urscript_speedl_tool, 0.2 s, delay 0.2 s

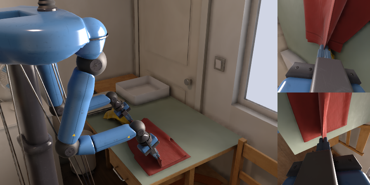R 71 853 1124, 41 88 25, 73 -48 48, 3. L -75 880 1546, 47 84 28, -76 54 -36, 3. Base. Camera 949, -1 41 91, 100 2 0

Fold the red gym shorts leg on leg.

speedl(in_tool([-0.001, -0.077, 0.071, 0.19, 0.00, -0.01]), a=5) # right
rq_move(241) # right
speedl(in_tool([0.009, 0.050, 0.031, 0.06, 0.01, 0.00]), a=5) # left
rq_move(250) # left
set_base([0.000, 0.000, 0.00])
